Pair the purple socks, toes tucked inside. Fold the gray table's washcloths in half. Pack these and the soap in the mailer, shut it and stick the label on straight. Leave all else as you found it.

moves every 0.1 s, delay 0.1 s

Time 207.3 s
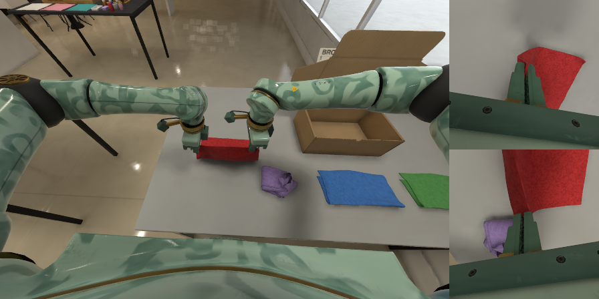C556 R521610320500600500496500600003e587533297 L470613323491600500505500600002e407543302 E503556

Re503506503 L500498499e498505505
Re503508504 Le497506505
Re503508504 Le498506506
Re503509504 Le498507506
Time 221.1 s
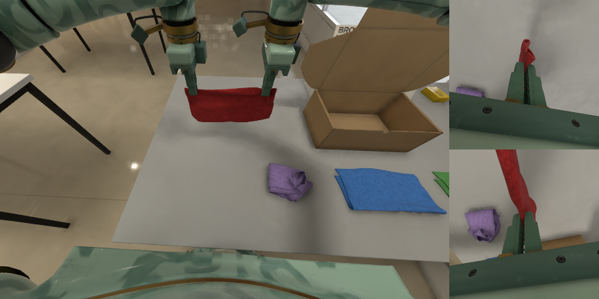C556 R525562337500600501505499600004e582506292 L474561339500600501505499600004e414514301 E503556

R500486499 L499486500
hold
L500500500
hold
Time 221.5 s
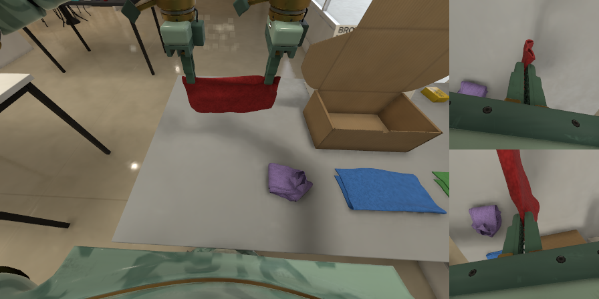C556 R525555337500600501505499600004e581502291 L474555339500600500505500600004e415510300 E503556

hold
R500499499 B500498500
B500493500
B500486500
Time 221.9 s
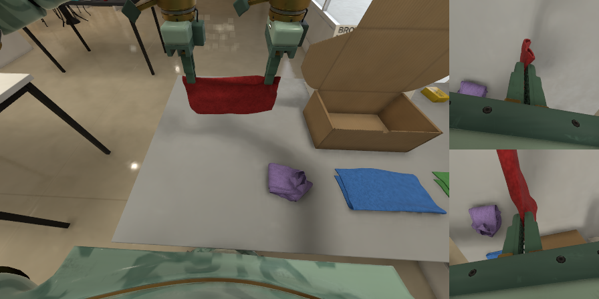C556 R525555337500600501505499600004e582502291 L474555340500600500505500600004e415510300 E503556

B499479500
B499473499
B499467499
B499461500
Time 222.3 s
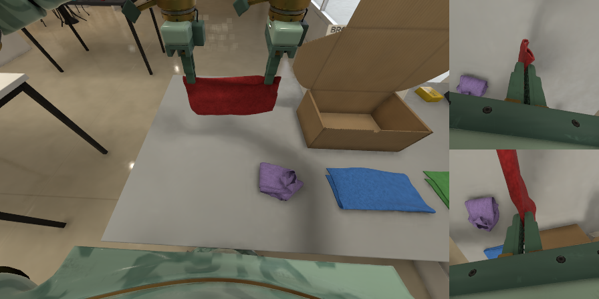C556 R525555337500600501505499600004e581502291 L474555340500600500505500600004e415510300 E503556

B499456500
B499451499
L500499499 B499446499
B498443499
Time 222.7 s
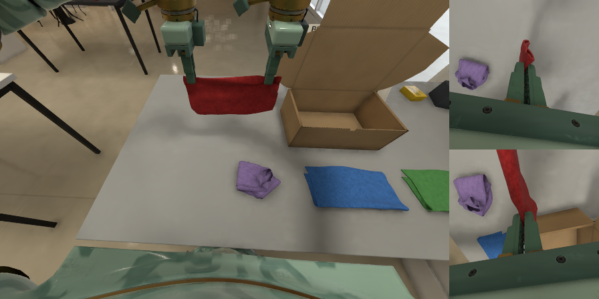C556 R525555337500600501505499600004e582502291 L474555340500600500505500600004e415510300 E503556

B498440499
B498438499
B498437499
B499436499
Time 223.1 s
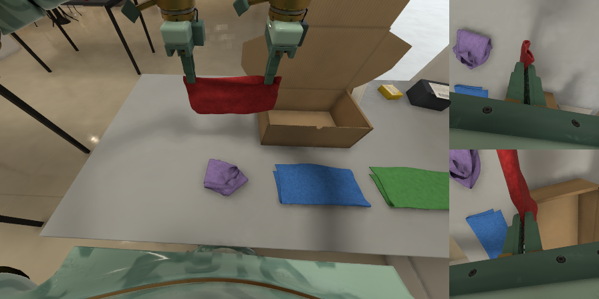C556 R525555337500600501505499600004e581502291 L474555340500600500505500600004e415510300 E503556

B499436499
B498438499
B498440499
B498442499
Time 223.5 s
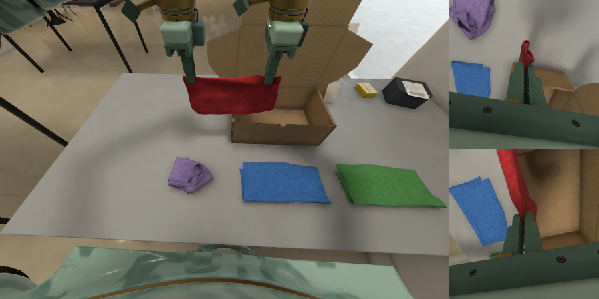C556 R525555337500600501505499600004e581502290 L474555339500600500505500600004e415510300 E503556

B498445499
B499449499
B499454499
B499459499
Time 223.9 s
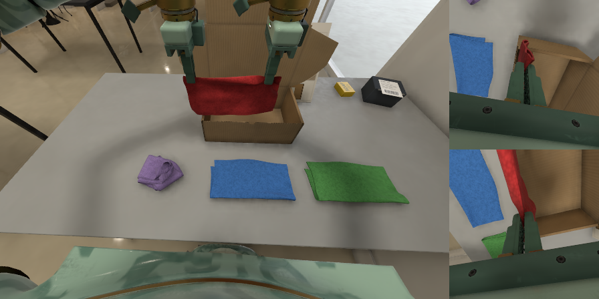C556 R525555337500600501505499600004e581502291 L474555340500600500505500600004e415510300 E503556

B499465499
B499471500
B499477500
B500484500
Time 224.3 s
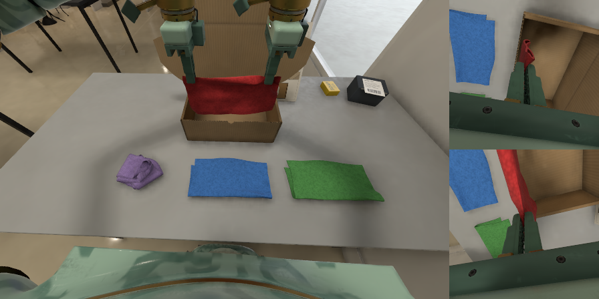C556 R525555337500600501505499600004e581502291 L474555340500600500505500600004e415510300 E503556

B500491500
hold
hold
hold
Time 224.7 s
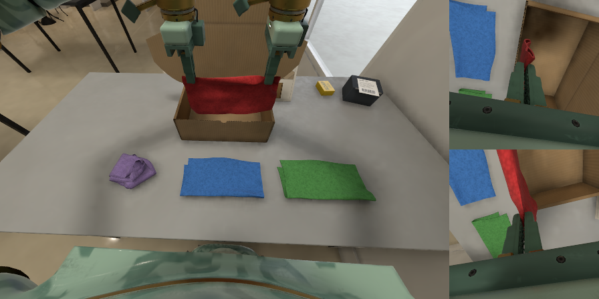C556 R525555337500600501505499600004e581502291 L474555339500600500505500600004e415510300 E503556

hold
hold
hold
hold
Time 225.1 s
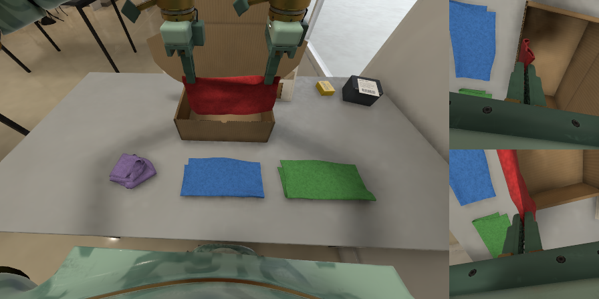C556 R525555337500600501505499600004e581502291 L474555340500600500505500600004e415510300 E503556

hold
hold
hold
hold
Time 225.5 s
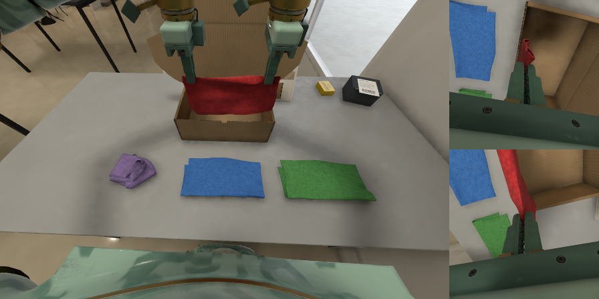C556 R525555337500600501505499600004e581502291 L474555340500600500505500600004e415510300 E503556

R497499506502500500500 L497499505502500500500
R494500513503500500500 L494500512503500500500
R493501517504499500500 L493501516504499500500
R493501519505499499500 L493501518505499500500
